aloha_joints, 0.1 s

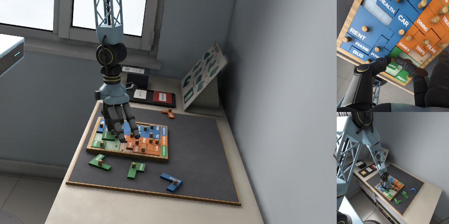R joints -20 38 -7 133 37 4 33, 538 100 60, 11 -1 -99, 56 -82 8, 10, tips 0 -17 176, 30 121 160, 0 16 178, -30 125 157. Torso joints 578. Base. Camera 622 -1199 706, 8 92 -39, 99 -2 15
[-0.344, 0.672, -0.127, 2.317, 0.642, 0.061, 0.577, 0.06, 0.000, -0.017, 0.176, 0.030, 0.121, 0.160, 0.000, 0.016, 0.178, -0.030, 0.125, 0.157, 0.578, 0.000, 0.000, 0.000]

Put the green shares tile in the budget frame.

[-0.347, 0.670, -0.130, 2.317, 0.642, 0.064, 0.578, 0.00, 0.000, -0.014, 0.174, 0.030, 0.122, 0.159, 0.000, 0.011, 0.176, -0.030, 0.122, 0.159, 0.578, 0.000, 0.000, 0.000]
